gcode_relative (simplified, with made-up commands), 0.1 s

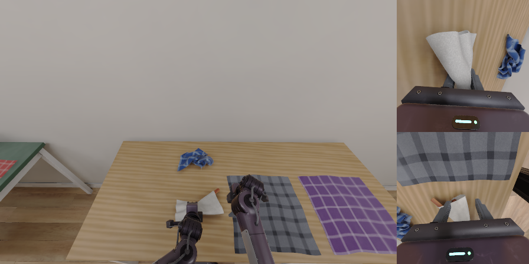R 370 -146 918, 0 21 -98, -100 1 0, 59. L 383 26 848, 59 0 -81, 81 0 59, 31. Base. Head 0 45. Camera 135 0 1634, 71 0 -71, 0 -100 0

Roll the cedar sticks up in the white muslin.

T2 G91 G1 X0.0 Y0.0 Z0.0 A0.0 B0.0 C0.0 S45.4
